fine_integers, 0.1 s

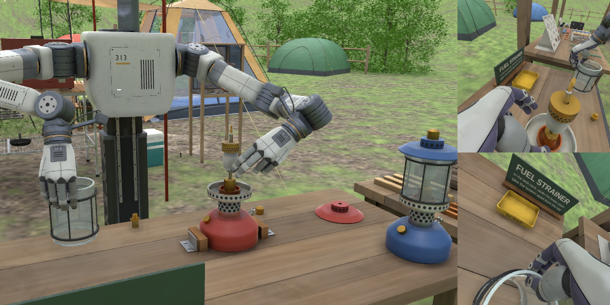R 535 -259 142, -17 7 -98, 97 -14 -18, 0, tips 15 43 123, 21 53 125, 4 57 125, -13 50 122, -27 51 109. L 621 146 209, -52 -41 -75, -62 78 0, 62, tips 15 -8 124, 24 -85 125, 6 -85 126, -10 -40 66, -21 -39 60. Base. Camera 1548 -340 524, -87 42 -26, 43 90 2
53468,-25945,14210,-22540,-19473,1269,0,1542,4261,12329,2134,5341,12527,355,5713,12485,-1257,4958,12195,-2718,5149,10941,62052,14642,20918,8007,-23103,3068,6171,1505,-847,12432,2362,-8530,12512,623,-8507,12559,-995,-4018,6600,-2131,-3915,5962,0,0,0

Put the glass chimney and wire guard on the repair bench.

53254,-26735,11810,-22632,-19356,1238,0,2238,8363,9625,1866,2653,11029,498,4100,11644,-1255,4937,12187,-2711,5145,10941,62064,14711,20910,8002,-23103,3069,6155,1515,-872,12430,2360,-8507,12511,631,-8523,12573,-1002,-3997,6612,-2134,-3920,5923,1,-1,3
